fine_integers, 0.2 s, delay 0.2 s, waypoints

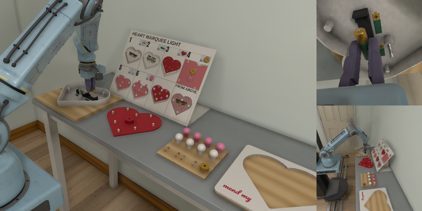R 545 216 853, 0 0 -100, -100 1 0, 12. Base. Camera -73 -570 1303, 73 50 -47, 60 -80 6
54512,21624,85322,22075,-22343,-7,1244,0,0,0

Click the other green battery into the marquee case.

54474,21550,83550,21970,-22406,26,0,-9,30,-1
